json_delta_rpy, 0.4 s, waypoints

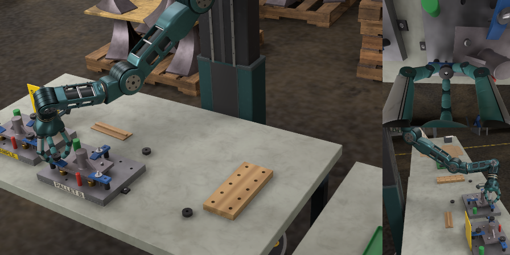R 551 -262 86, 0 1 -100, 46 89 1, 32, tips 0 -24 151, 20 12 152, -22 13 152. Base. Camera 1514 1021 1080, -68 -51 -52, -56 82 -8

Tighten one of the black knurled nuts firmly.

{"arm": {"position": {"x": -1.3, "y": -0.2, "z": 0.0}, "rotation": {"roll": 0.0, "pitch": 0.2, "yaw": 51.7}, "grip": 0.23, "thumb": {"thumb_x": 0.0, "thumb_y": -1.2, "thumb_z": 0.8}, "index": {"index_x": 1.9, "index_y": 1.0, "index_z": -0.1}, "middle": {"middle_x": -0.3, "middle_y": 0.0, "middle_z": 0.0}}}
